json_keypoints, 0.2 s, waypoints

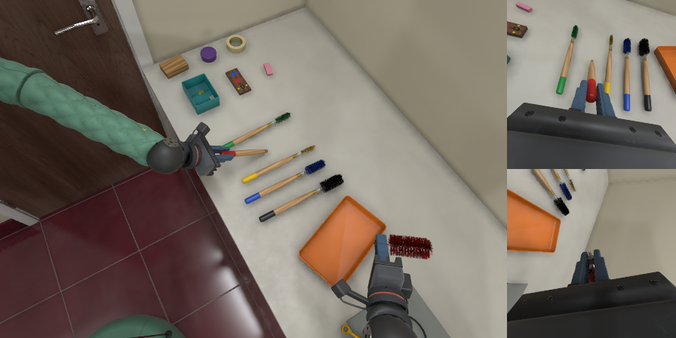R 855 28 265, 61 68 -41, 8 46 88, 10. L 677 440 112, 77 3 -63, 4 -100 0, 17. Camera 529 38 927, 22 36 -91, 89 -45 4
{"right": {"points": [781.2, -52.9, 314.0, 853.3, 21.4, 251.4, 855.7, 35.4, 278.2]}, "left": {"points": [584.5, 436.2, 188.2, 678.0, 421.4, 112.2, 676.5, 458.5, 112.2]}}

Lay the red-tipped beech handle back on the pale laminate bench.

{"right": {"points": [788.3, -39.7, 309.3, 848.9, 33.4, 235.1, 851.8, 44.7, 251.3]}, "left": {"points": [573.0, 436.2, 166.2, 665.1, 429.8, 88.9, 664.3, 449.8, 88.8]}}
